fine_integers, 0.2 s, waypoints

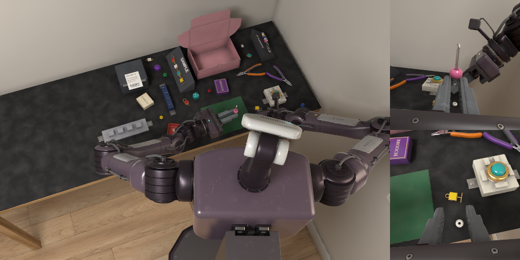R 534 -152 71, 64 14 -76, 22 -98 1, 32. L 482 -15 143, 42 -91 4, -91 -42 0, 11. Base. Camera -279 158 1521, 45 -1 -90, 1 -100 2
53400,-15211,7061,-28626,-3200,-10620,3177,48150,-1480,14269,14845,-9440,15470,1071,0,0,0

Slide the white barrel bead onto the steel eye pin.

52130,-15796,6010,-28527,-2982,-10882,3177,48180,-1484,14250,14841,-9451,15482,0,7,-7,1
